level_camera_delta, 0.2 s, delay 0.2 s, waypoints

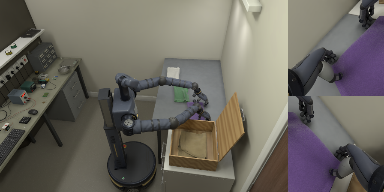R 443 1497 1301, -9 100 -1, 99 9 12, 49, tips 15 15 124, 21 79 126, 4 79 126, -12 80 122, -27 82 109. L 467 1496 1503, -8 100 2, -94 -8 34, 49, tips 15 -15 124, 21 -79 126, 4 -79 125, -13 -80 121, -27 -82 109. Base. Camera 1517, -4 67 74, 100 7 0

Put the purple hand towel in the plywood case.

R500501501500500500494t500503501i500496500m500495500r500496500l500498500 L500501501500500500494t500496501i500504500m500504500r500503500l500502500 B500500500
